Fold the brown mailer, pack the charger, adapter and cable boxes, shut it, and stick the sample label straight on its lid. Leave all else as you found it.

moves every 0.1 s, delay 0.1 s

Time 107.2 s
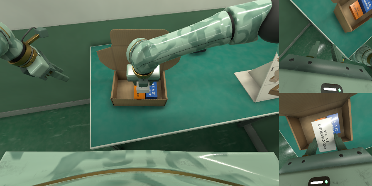C561 R501616327501597525600499498053e570535309 L428600327526594523566500425040e367553260

R458511514
R470522509502499501500
R483533505
R493543502
R498546501
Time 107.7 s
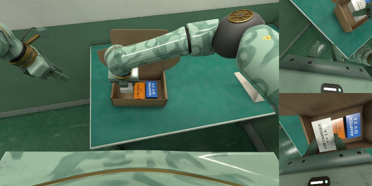C561 R485627333501597526600500498053e552545309 L428600327526594523566500425040e367553260

R500537500
R501524500
R501515499
R501509499
R501504500
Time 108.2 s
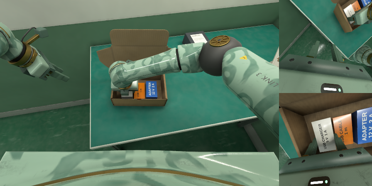C561 R485643332501597526600500498053e548557306 L428600327526594523566500425040e367553260

hold
hold
R501501501500500500510
R501501500500500500509
hold
R500501500
